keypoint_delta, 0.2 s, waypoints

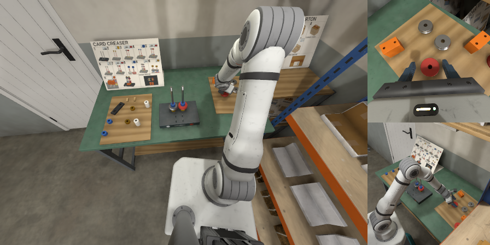R 288 599 634, 40 77 50, 79 -1 -62, 70. Base. Camera 646, 0 85 53, 100 0 0

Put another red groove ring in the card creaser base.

R502500501500500501500500500 B500500500
